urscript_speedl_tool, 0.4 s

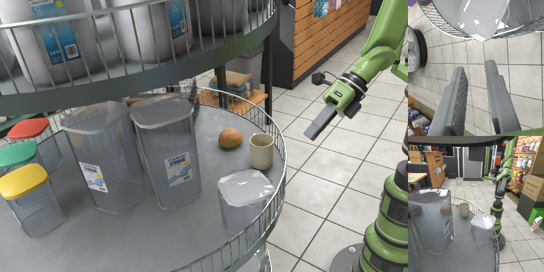R 194 459 662, -68 69 -27, 37 63 68, 22. Camera 716, -6 54 84, 99 10 0

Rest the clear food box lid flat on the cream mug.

speedl(in_tool([-0.022, 0.001, 0.101, 0.31, 0.45, 0.45]), a=5)
rq_move(201)
